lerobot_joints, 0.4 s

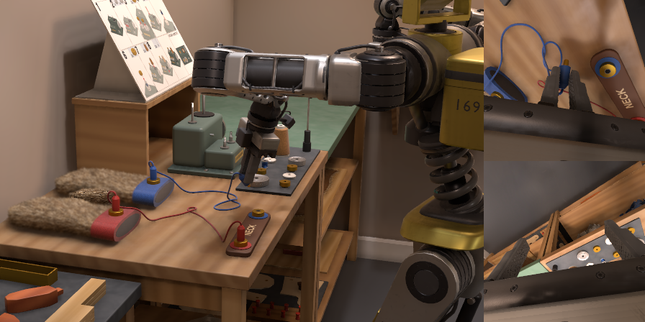R joints -18 91 32 128 -81 101 -140, 301 -355 1042, 0 0 -100, 0 100 0, 110. L joints 89 18 -108 101 -110 73 -30, 443 35 887, 26 3 -97, -86 47 -21, 14. Torso joints 432. Base. Camera -531 1481 1453, 54 -79 -29, -82 -57 2
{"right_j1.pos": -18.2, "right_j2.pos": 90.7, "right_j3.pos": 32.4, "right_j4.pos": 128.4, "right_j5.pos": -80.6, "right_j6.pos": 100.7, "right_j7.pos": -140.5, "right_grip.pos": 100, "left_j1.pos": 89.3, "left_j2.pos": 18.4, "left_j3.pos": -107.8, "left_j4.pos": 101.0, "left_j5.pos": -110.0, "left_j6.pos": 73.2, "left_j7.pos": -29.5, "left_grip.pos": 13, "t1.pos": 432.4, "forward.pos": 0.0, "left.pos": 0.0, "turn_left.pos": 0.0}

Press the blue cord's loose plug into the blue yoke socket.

{"right_j1.pos": -18.2, "right_j2.pos": 90.7, "right_j3.pos": 32.4, "right_j4.pos": 128.4, "right_j5.pos": -80.6, "right_j6.pos": 100.7, "right_j7.pos": -140.5, "right_grip.pos": 100, "left_j1.pos": 92.8, "left_j2.pos": 7.8, "left_j3.pos": -117.4, "left_j4.pos": 108.9, "left_j5.pos": -118.1, "left_j6.pos": 88.1, "left_j7.pos": -24.5, "left_grip.pos": 7, "t1.pos": 432.4, "forward.pos": 0.0, "left.pos": 0.0, "turn_left.pos": 0.0}
